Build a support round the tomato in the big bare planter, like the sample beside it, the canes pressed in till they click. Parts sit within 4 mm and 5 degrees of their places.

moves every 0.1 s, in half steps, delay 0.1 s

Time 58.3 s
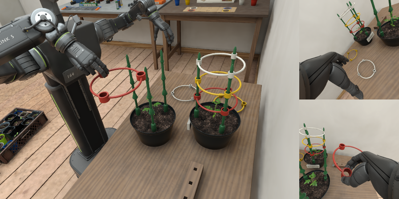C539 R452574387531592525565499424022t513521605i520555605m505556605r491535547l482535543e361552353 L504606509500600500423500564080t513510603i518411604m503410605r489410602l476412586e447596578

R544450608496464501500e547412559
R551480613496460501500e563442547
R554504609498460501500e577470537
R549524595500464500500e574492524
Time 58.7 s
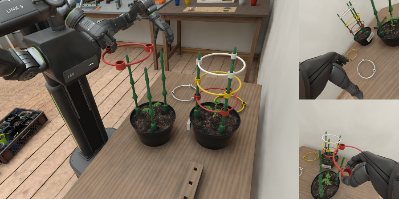C539 R459564406524593528579498438022t513521605i520555605m505556605r491535547l482535543e369536363 L504606509500600500423500564080t513510603i518411604m503410605r489410602l476412586e447596578

R539536574501470498500e568512509
R524542546501480498500
R510542524501488498500
R500528508t500511497i499493498r500501499l500501500
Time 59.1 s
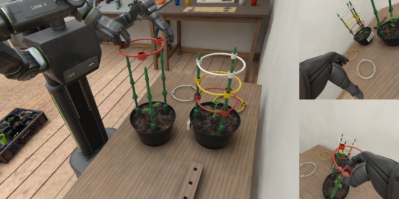C539 R467569420518593531589499454022t513521605i520555605m505556605r491535547l482535543e380535366 L504606509500600500423500564080t513510603i518411604m503410605r489410602l476412586e447596578

R498514501t500509498i499494499m500495499
hold
Rt501510498r500501500
Rm499495498
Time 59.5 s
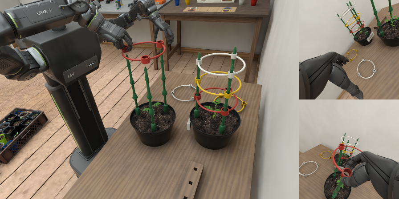C539 R467573421518593532590498456023t513520605i520555606m506556606r491536547l482536543e382537366 L504606509500600500423500564080t513510603i518411604m503410605r489410602l476412586e447596578

R496500499t501509498m499496498
R496512499502502501500t501507498i500495498l500499500
R499526498504504501500t500506499i500496499m500497499r500499501l501499501
R499536498506504502500t500506499m500498499r500499502
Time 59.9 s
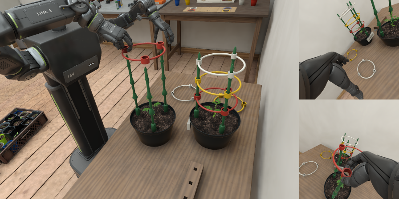C539 R467573421518593532590498455023t513520604i520555606m505556605r491536547l481535543e382537365 L504606509500600500423500564080t513510603i518411604m503410605r489410602l476412586e447596578

R499538498506504502500t500505499i499497499l501499502
R498542499r500500502
R496542499504502501500
R496538499t501506499l500500501
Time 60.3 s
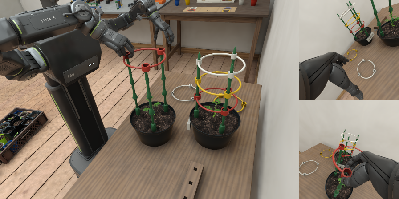C539 R467580421517592535588501453024t513519604i520555605m505556605r491535549l482534545e383540364 L504606509500600500423500564080t513510603i518411604m503410605r489410602l476412586e447596578

R496532499
R498524499
R498520501
R498518501
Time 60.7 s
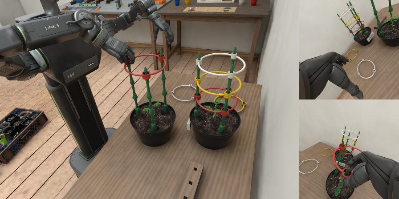C539 R468586420517592536588502453024t513519604i520555605m505556605r492535550l482534546e384542363 L504606509500600500423500564080t513510603i518411604m503410605r489410602l476412586e447596578

R496516501
R496510499
hold
hold
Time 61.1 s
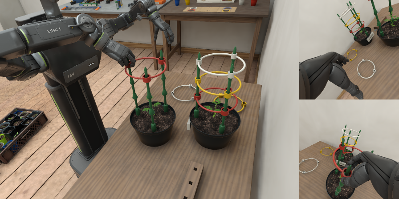C539 R467589421517592536588502453024t513519604i520555605m505556605r492535550l482534546e385543362 L504606509500600500423500564080t513510603i518411604m503410605r489410602l476412586e447596578

hold
R498514499e501498502
R498528499499500498500
R498540499
R498544499
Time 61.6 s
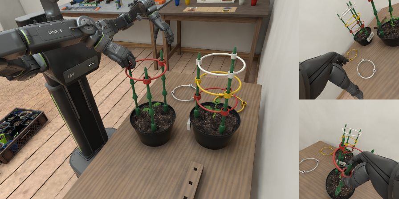C539 R468591421517592535588501453024t513519604i520555605m505556605r492535550l482534546e385543362 L504606509500600500423500564080t513510603i518411604m503410605r489410602l476412586e447596578

R498546499
R496550499
R496548499
R496544499
